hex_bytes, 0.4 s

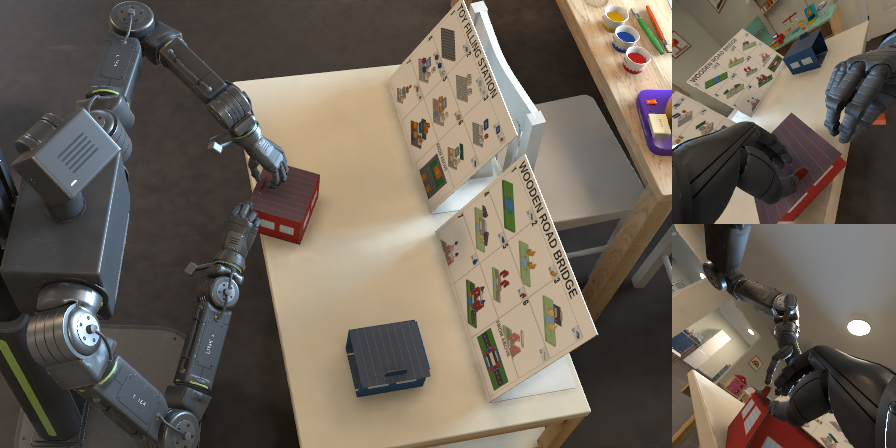R -87 1582 1065, 25 47 85, 13 -88 45, 16, tips 13 25 104, 20 54 105, 5 54 105, -8 34 55, -18 33 50. L -50 1567 1143, -5 100 -1, -92 -4 40, 16, tips 13 -27 103, 18 -55 105, 4 -57 105, -11 -58 102, -23 -59 92. Base. Camera 1680, 6 83 55, 100 -7 0

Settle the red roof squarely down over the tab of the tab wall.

7FF847938800800800C378008008008008008008008008008008008008008008008047FA814800800800B9680880380C800801803800802800800800800800800800800800800
